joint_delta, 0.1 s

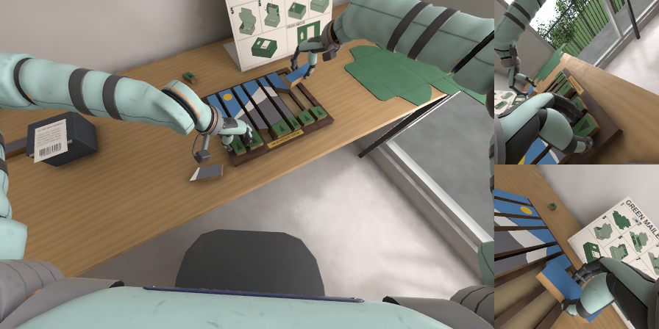R joints 96 53 -79 71 113 -55 10, 685 -142 877, 0 0 -100, 74 67 -1, 29, tips 13 19 104, 20 60 105, 5 60 105. L joints 97 62 -88 130 74 -51 55, 430 45 839, -1 0 -100, -50 86 1, 35, tips 12 -16 105, 20 -62 105, 5 -64 105. Torso joints 152. Base. Camera 193 3 1239, 41 3 -91, 5 -100 -1

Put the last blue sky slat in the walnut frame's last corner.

R526508456535420527662485t502516496i499491498m499493498 L516506503503524497494501t500500500i500499500m500501500
